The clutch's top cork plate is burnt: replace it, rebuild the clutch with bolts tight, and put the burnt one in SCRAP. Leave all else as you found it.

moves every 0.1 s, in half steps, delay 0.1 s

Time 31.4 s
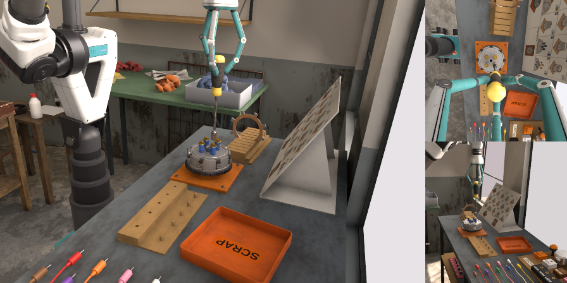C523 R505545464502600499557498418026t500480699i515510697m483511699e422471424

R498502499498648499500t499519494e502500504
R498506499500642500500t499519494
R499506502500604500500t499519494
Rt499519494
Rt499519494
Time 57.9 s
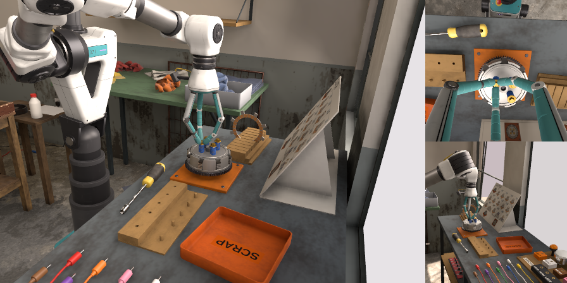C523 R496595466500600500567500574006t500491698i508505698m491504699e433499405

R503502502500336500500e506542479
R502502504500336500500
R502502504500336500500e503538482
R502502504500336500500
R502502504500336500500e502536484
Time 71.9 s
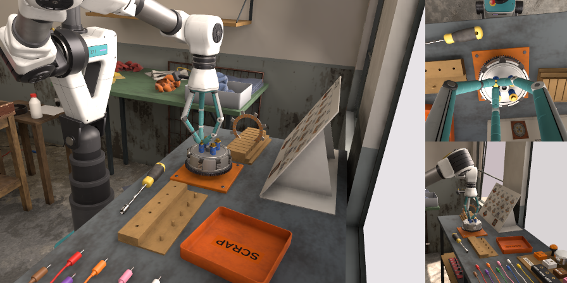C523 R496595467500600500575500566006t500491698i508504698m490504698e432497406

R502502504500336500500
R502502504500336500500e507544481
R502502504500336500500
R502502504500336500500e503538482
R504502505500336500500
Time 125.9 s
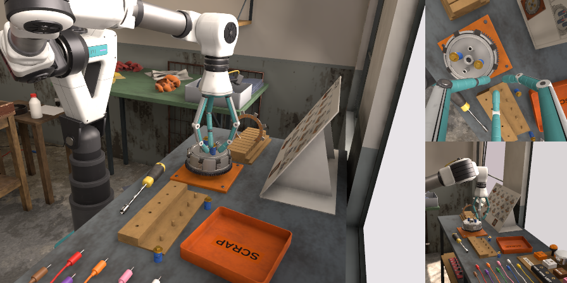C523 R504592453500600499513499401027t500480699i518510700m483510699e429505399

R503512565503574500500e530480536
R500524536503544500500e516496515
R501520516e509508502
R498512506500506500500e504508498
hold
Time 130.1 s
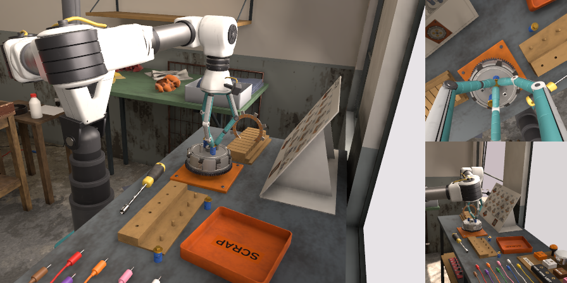C523 R504595463500600500402500479006t500492697i509505699m491504699e440528398

R500502503500386500500e500514497
R500502503500434500500
hold
hold
hold
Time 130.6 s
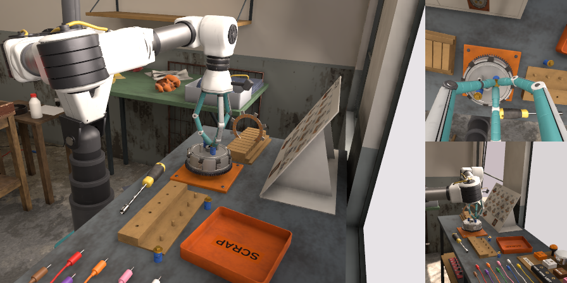C523 R504595463500600500432500427006t500492697i509505699m491505699e441530398

hold
R500500503t500508498i485491494m515492494
R500498503500508500500t500502500i493496497m508496497
R500496503500550500500t500496502i501500500m500501500
R500494503498598499500t500494502i504502501m497503501
R499492504498636499500t500494502i504503501m496502501e491484495
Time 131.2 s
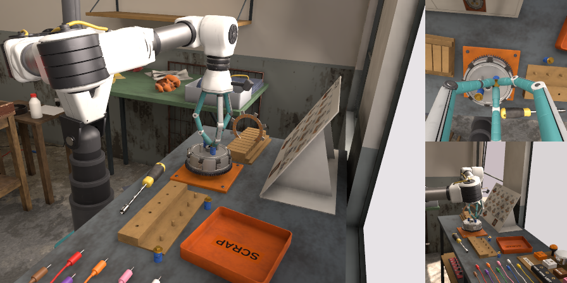C523 R504595463499600500423500436009t500489699i509505699m491506699e441530398

R499494504498654499500t500497501m496502501e493476499
R498496503500660500500i501501500m499500500
R499498502500662500500
R499498502500662500500e491478498
R499498502500662500500
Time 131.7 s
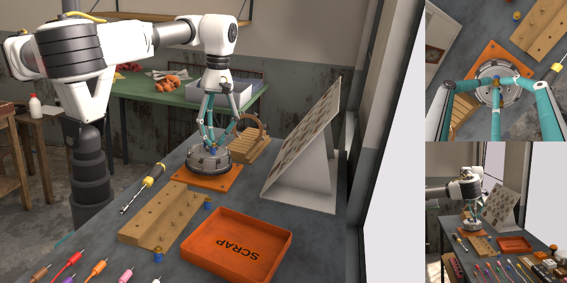C523 R504594463500600500406500535017t500485700i513508700m487507700e440526398

R499496504500662500500
R499498504500662500500e494474501
R500498503500662500500
R499498502500662500500
R498498503500662500500e496476505
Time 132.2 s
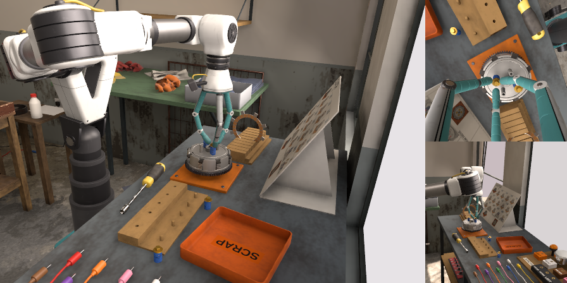C523 R504594463500600500491500600017t500485700i513508700m487507700e439521399

R499498502500662500500
R500498503500662500500e494472505
R500498503500662500500
R499498502500662500500e494470508
R499498502500662500500
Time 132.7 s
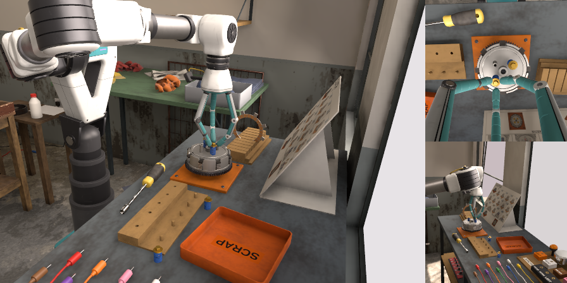C523 R504595463500600500586500552017t500485700i513508700m487507700e438515400

R498496503500662500500e493466509
R498498503500662500500
R499498502500662500500e493464512
R500498503500662500500
R499498502500662500500e493462515
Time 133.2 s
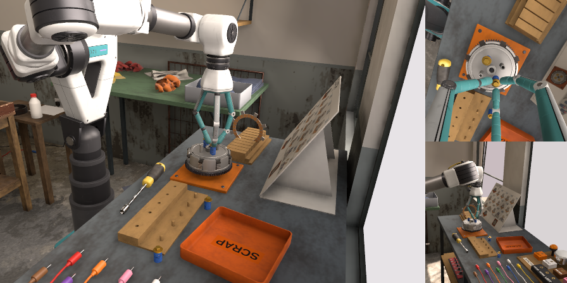C523 R504595463500600500584500446017t500485700i513508700m487507700e437509402

R499498504500662500500
R500502503500662500500
R498506503500654500500e495468516
R499506502500614500500
hold
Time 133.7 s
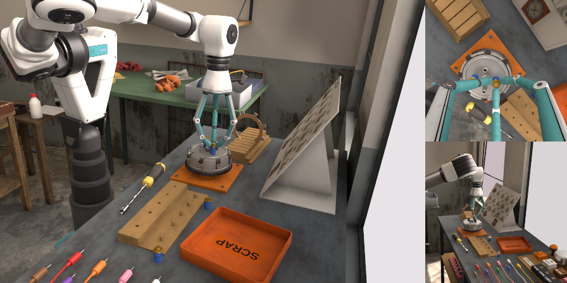C523 R504595463500600500490500401017t500485700i513508700m487507700e436501406

R499500504498526499500
hold
hold
hold
R499498502
Rt500506500i496497500
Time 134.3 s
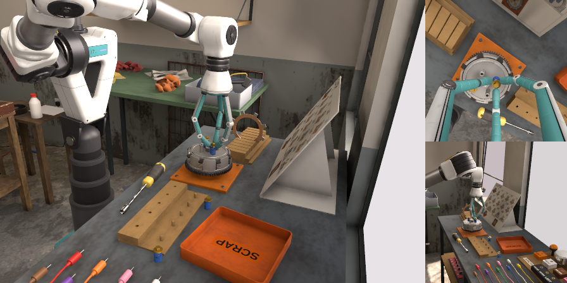C523 R504596463500600500471500404017t500485700i513508700m487508700e436499407

hold
Rt500502499i499499499m502499499
Rt500506497i493496497m509495497
Rt500507497i492495496m511494496
hold
R500500503500472500500t500506498i493496497m508495497
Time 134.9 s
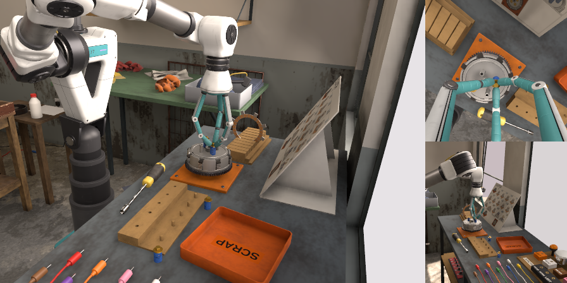C523 R504595463500600500471500404008t500490699i508505698m490506699e436499407

R500500503500426500500t500507498i492495497m510494497
R499500502500380500500t500508497i490494496m511494496e503532482
R498500503500352500500t500509497i489493496m513493495
R498500503500340500500t500510496i488493495m514493494
R498500503500336500500t500511496i486493494m516492493e506546479
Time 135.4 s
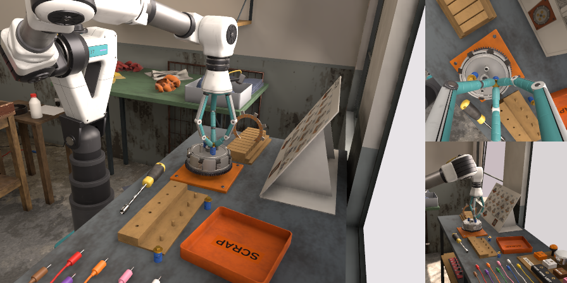C523 R504595463500600500521500402007t500491698i508504698m490505699e436503405

R499500502500336500500
R499500502500338500500e503540482
R499500502500338500500
R502500501500338500500e504534488
R502500501500338500500
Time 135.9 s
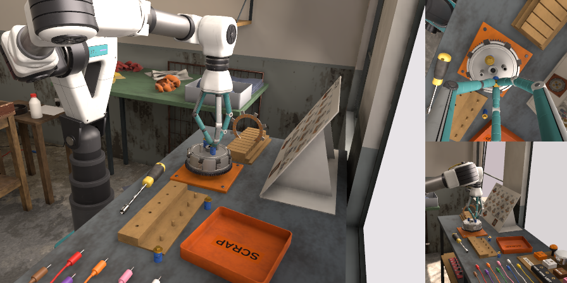C523 R504595463500600500597500477006t500491698i508504698m491505699e437511402

R502500501500338500500
R502500501500338500500e505532491
R502500501498338499500
R503500502498338499500
R503500502498338499500e506528492
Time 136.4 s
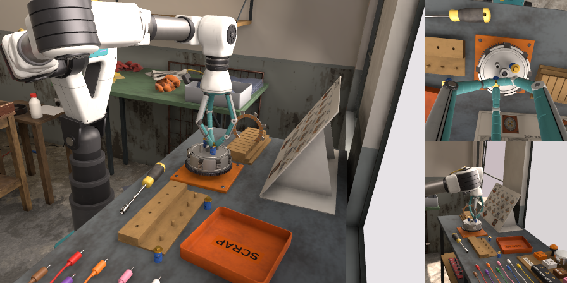C523 R504595463500600500563500578006t500491698i508504698m491506699e438517400

R503500502500338500500
R502500504500338500500
R502500504500338500500e504526495
R502500504500338500500
R502500504498336499500
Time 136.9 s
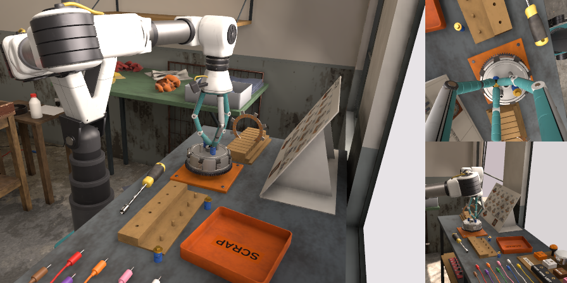C523 R504595463500600500458500591006t500491698i508504698m491506699e439523399

R501500506498336499500e502528494
R501500506500336500500
R501500506500338500500e502522497
R501500506500338500500
R499500504500338500500
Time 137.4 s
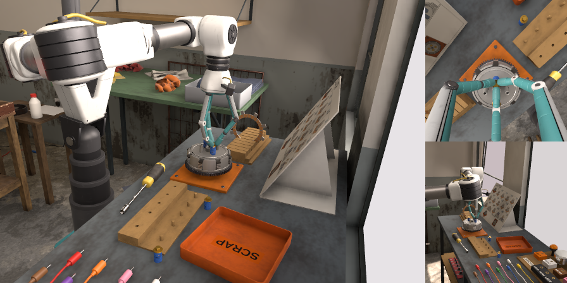C523 R504595463500600500400500501006t500492698i508505698m491506699e440527398

R499500504500364500500e498522493
R499500504500412500500
hold
hold
hold
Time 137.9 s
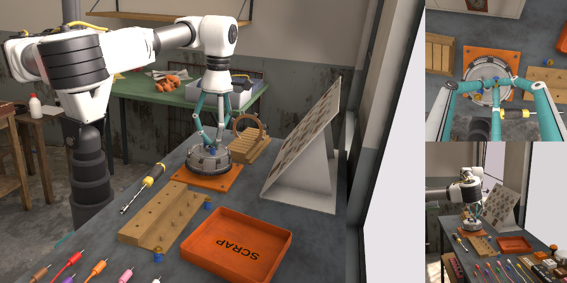C523 R504595463500600500431500428006t500492698i508505698m491506699e441530398

hold
R499498504i486492494
R499496504500508500500t500507498i490494496m511493496
R499494504500550500500t500499500i498499499m503498499
R499492504500598500500t500495501i504502501m498501500e494486498
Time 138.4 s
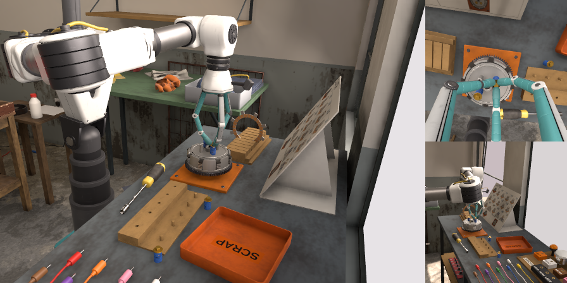C523 R504595463500600500431500428007t500491698i508505698m491506699e441530398

R498490503500638500500t500494502i504503502m496501501e491476498
R498492503498654499500i504503502e490474497
R499496502498660499500i502501501e491476498
R500498503498662499500
R500498503500662500500e494480501
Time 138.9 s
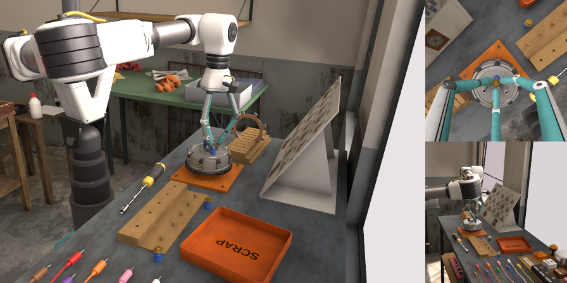C523 R504594463500600500401500513017t500485700i513507700m487507700e440526398

R499498504500662500500
R498498503500662500500e493474502
R498500503500662500500
R500498503500662500500
R499498502500662500500e495476504
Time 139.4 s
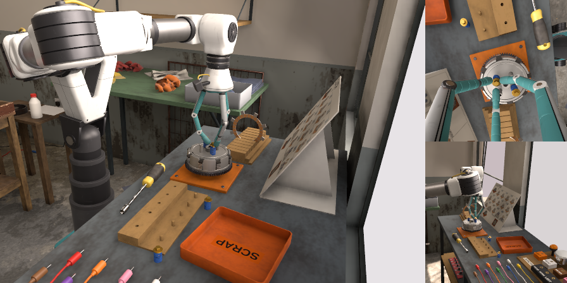C523 R504594463500600500469500595017t500485700i513507700m487507700e439521399

R500496503500662500500
R499496502500662500500e492466507
R499498504500662500500
R499498502500662500500
R499498502500662500500e492470507
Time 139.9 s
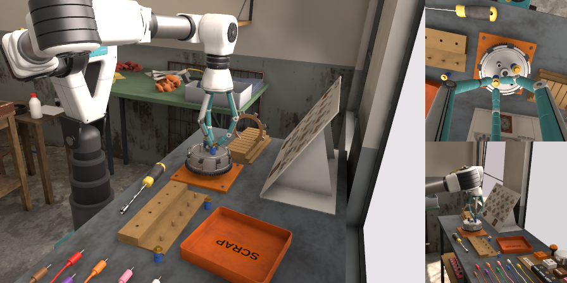C523 R504594463500600500572500570017t500485700i513507700m487507700e438515400

R498496503500662500500
R498498503498662499500
R499498504500662500500e493468509
R500498503500662500500
R500498503500662500500e492462514
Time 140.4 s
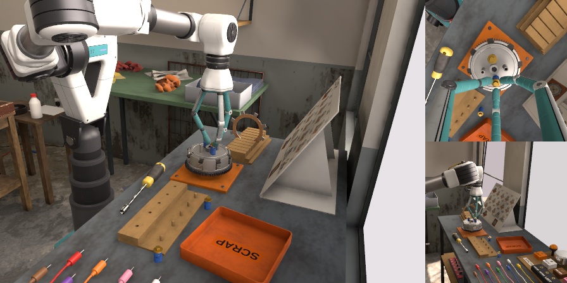C523 R504594463500600500594500466017t500485700i513507700m487507700e437509402

R498498503500662500500
R499500502500662500500e492462517
R499502502500664500500
R499506502498654499500e494462521
R500506503498614499500
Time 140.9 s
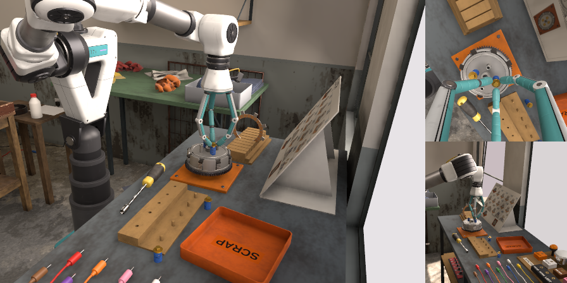C523 R504595463500600500510500400017t500485700i513507700m487507700e436501406

hold
hold
Ri499500499m501499499
R498498503500502500500
hold
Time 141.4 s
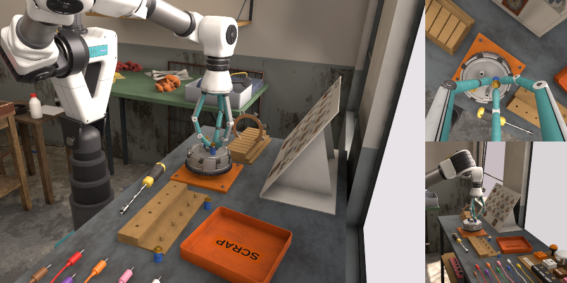C523 R504595463500600500471500404016t500485700i512507699m487508699e436497408

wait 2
Rt500506499i496498500m504498500
hold
R499500502t500501499i499500500m501500500
Rt500504498i494496497m507496497
Rt500506498i491495496m509495496
hold
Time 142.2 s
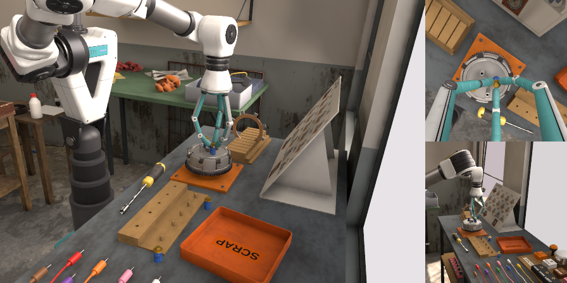C523 R504595463500600500471500404012t500488699i511506699m489507699e435497408

R500502503500472500500t500506499
R500500503500426500500t500506498i492495497m508495497
R500502503500380500500t500507497i491494496m510494496e507538481
R499502502500352500500t500508497i490493496m511494496
R499500502500340500500t500509497i489492495m513493495e506542479
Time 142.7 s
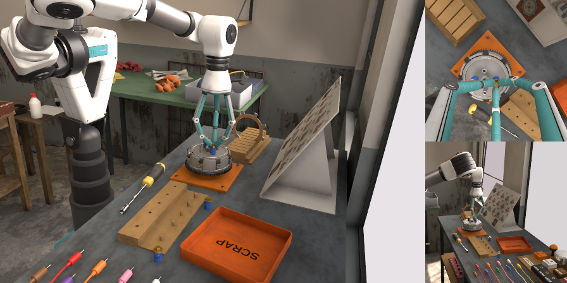C523 R504595463500600500501500400007t500491698i508506698m490505698e436500406

R499500502500338500500t500510496i487492494m514493494
R500500503500336500500
R500500503500336500500e503538482
R500500503500336500500
R500500503500338500500
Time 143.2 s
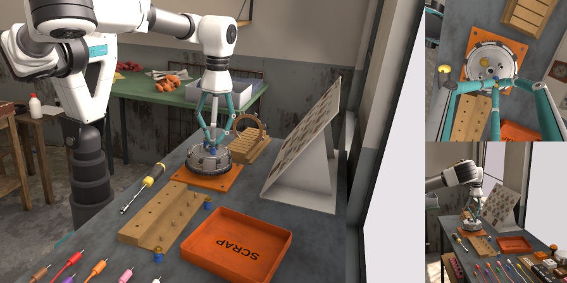C523 R504595463500600500590500456007t500491698i508506698m490504698e437508403

R502500501500338500500e505538486
R502500501500338500500
R502500501498336499500e503532490
R502500501498336499500
R502500501498336499500
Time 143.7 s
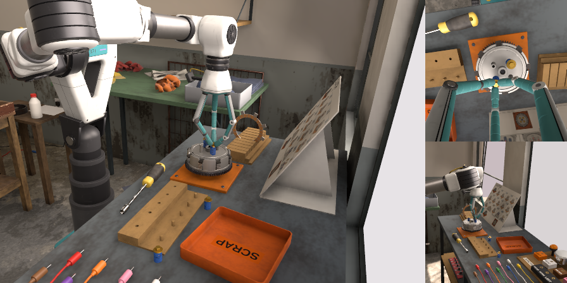C523 R504595463500600500579500561007t500491698i508506698m490503698e438515400

R502500501500336500500e508530493
R502500504500336500500
R502500504500338500500
R502500504498338499500e505526496
R502500504498338499500
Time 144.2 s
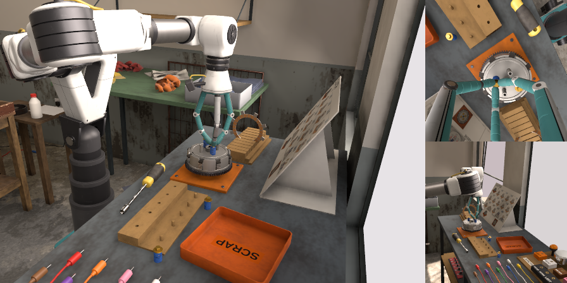C523 R504595463500600501479499598007t500491697i508506698m490504698e439521399

R502500504498336499500
R501500506500336500500e504528495
R499500504500336500500
R499500504500336500500e501522496
R499500504500336500500
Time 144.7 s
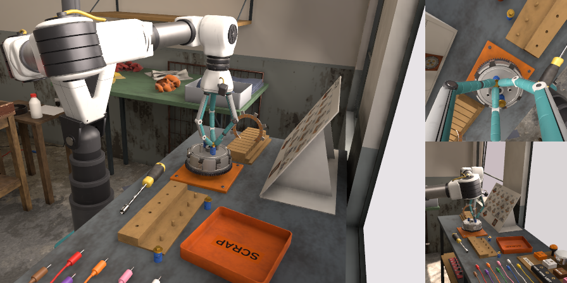C523 R504595463500600500403500524007t500492697i508507698m490504698e440526398

R499500504500336500500
R499500504500364500500e499522494
R499500504501412498500
hold
hold
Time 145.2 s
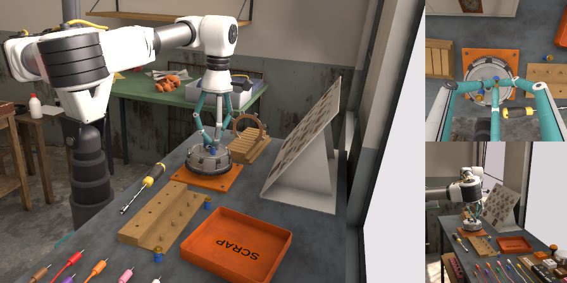C523 R504595463500600500428500431007t500492697i508507698m490504698e441529398

R500500503500496500500
hold
hold
R498498503t500510497i487490495m515493494
R498496503500508500500t500506498i491492496m511495496
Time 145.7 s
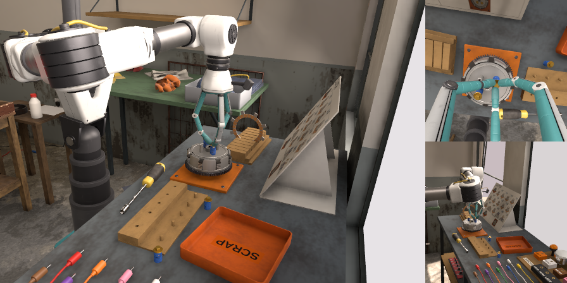C523 R504595463500600500432500426007t500492697i507507698m490504698e441530398

R498494503500550500500t500499501i499497500m504500500
R499490504500598500500t500494502i504500501m498503501e492484497
R499490504500638500500t500494502i505501502m497503501e493476499
R500494503498656499500t500495501i505502501m496502501e493476499
R500496503498660499500t500499500i502501500m498501500
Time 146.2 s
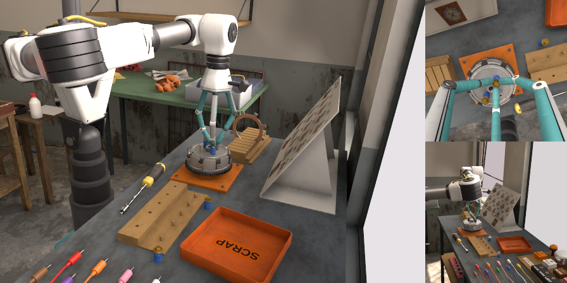C523 R504594463500600500405500469015t500486700i512507699m488507699e440528398

R499498502500662500500e493480499
R498498503500662500500
R499498502500662500500m501500500e493474502
R498498503500662500500
R500496503500662500500e492472504
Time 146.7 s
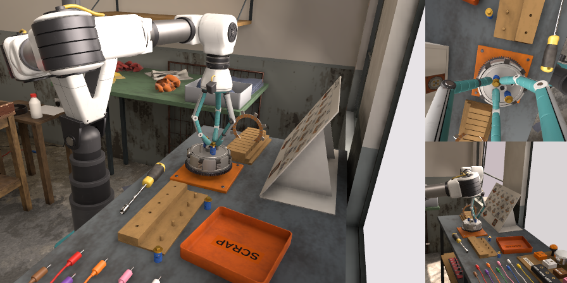C523 R504594463500600500431500572017t500485699i513507699m487507699e439523399

R499498504500662500500
R500498503500662500500e495470506
R500498503500662500500
R499496502500662500500
R498500503500662500500e492474504
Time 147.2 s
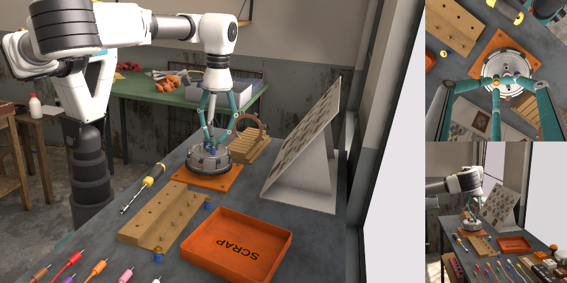C523 R504594463500600500535500594016t500485699i513507699m488507699e438517400

R499500502500662500500
R500498503500662500500e493466509
R498496503500662500500
R499496502500662500500e491464511
R499498502500662500500
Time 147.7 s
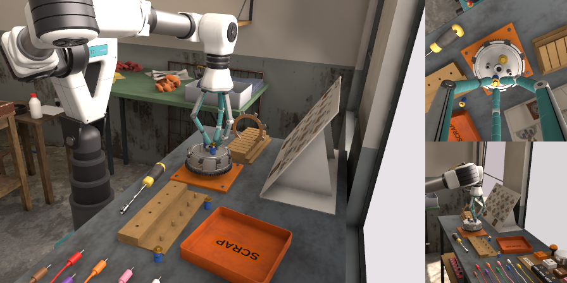C523 R504594463500600500600500510016t500485699i513507699m488507699e437511402

R500498503500662500500
R499498504500662500500e493464515
R499498504500662500500
R499498502498662499500e493458519
R498502503500662500500
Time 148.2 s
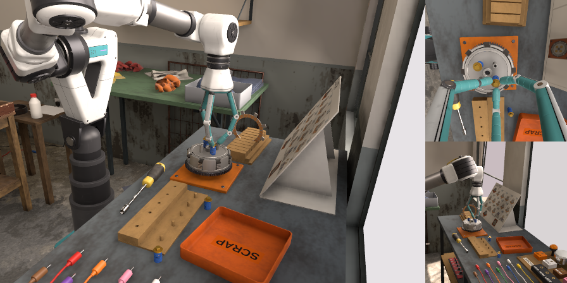C523 R504594463500600500552500415016t500485699i513507699m488507699e436503405

R499506502500654500500e494462521
R498506503500614500500
hold
hold
hold
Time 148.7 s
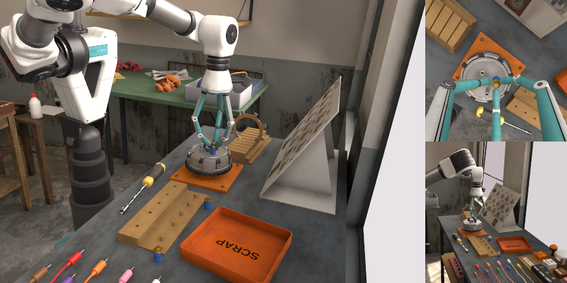C523 R504595463500600500473500404016t500485699i513507699m488508699e435496409

Rm499500500
R500498503
Rt500505500i496498500m503497500
R500500503m504498500
R500500503500476500500t500501500m499500500
R500502503500432500500t500504498i497498498m504497498
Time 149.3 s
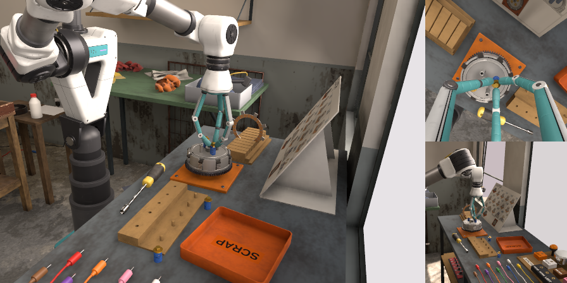C523 R504595463500600500472500404013t500488700i511506699m488507700e435496409

R499502502500388500500t500507497i492495497m510494496e504536478
R499500502500362500500
R499500502500352500500t500506498i494496498
R499502502500350500500t500506498i493496497m510497497e504542478
R499502502500348500500t500507498i492495497m511496496
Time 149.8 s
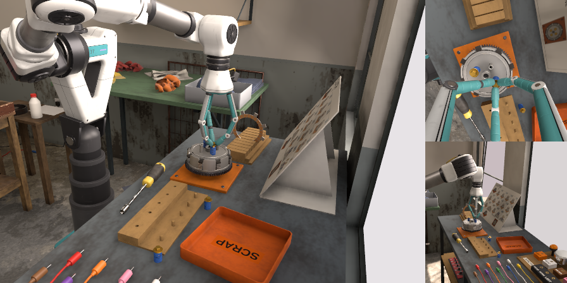C523 R504595463500600500547500412007t500490698i508505698m489504698e436502406

R499502502500348500500t500508497i491494496m512495495
R500502500500348500500t500509497i489494496m514495495e503538482
R500502500500348500500t500510496i488493495m515494494
R500502500500350500500t500511496i487492494m516494494
R502502501498348499500e506534489
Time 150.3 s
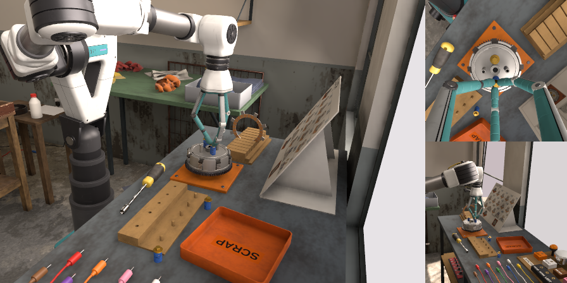C523 R504595464500600500600500497007t500491698i508505698m489503698e437509402

R502500501498348499500
R502500501498348499500
R502500501500348500500e506532492
R502500501500348500500
R503500502500348500500e506526495
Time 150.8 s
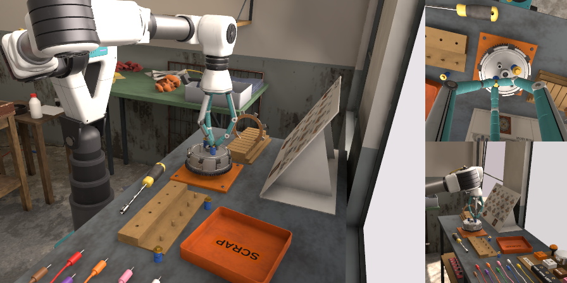C523 R504595463500600500554500584006t500491698i508505698m490503698e438515400

R503500502498348499500
R502500504498350499500
R502500504498350499500e503530492
R502500504500348500500
R500500503500348500500e501526493
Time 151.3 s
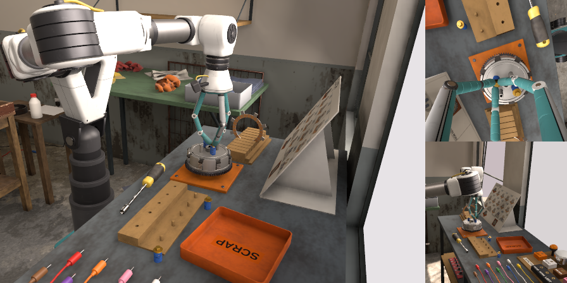C523 R504595463500600500455500589006t500492697i509505698m491504698e439521399

R499500504500348500500
R499500504498348499500e501520496
R499500504498348499500
R499500504500350500500
R500500503500374500500e499520494
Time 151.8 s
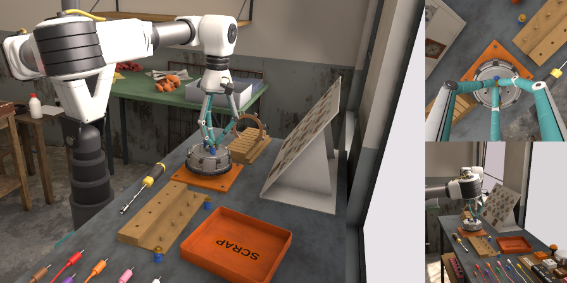C523 R504595463500600500400500505006t500492697i509506698m490504698e440525399

R500500503500418500500
hold
hold
hold
hold
